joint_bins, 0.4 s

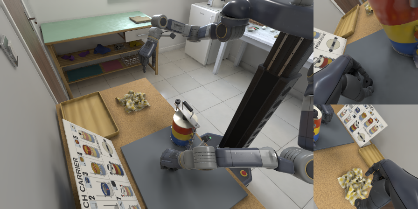R joints 94 68 -72 102 86 -77 -24, 418 -399 227, 0 0 -100, 90 44 0, 42, tips 15 8 124, 15 86 126, 6 43 74, -10 40 66, -21 39 60. L joints 30 48 -71 66 68 -58 -42, 552 64 28, 0 0 -100, -44 90 0, 12, tips 15 -27 125, 15 -64 126, 7 -44 74, -10 -40 66, -21 -39 59. Torso joints 579. Base. Camera 782 318 707, -37 -62 -69, -87 49 2

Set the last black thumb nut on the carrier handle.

128 128 128 128 128 128 128 113 128 128 128 128 128 128 128 128 128 128 128 128 128 128 128 128 128 128 128 128 128 128 0 129 119 125 129 135 126 128 128 125 128 128 124 128 128 126 128 128 128 128
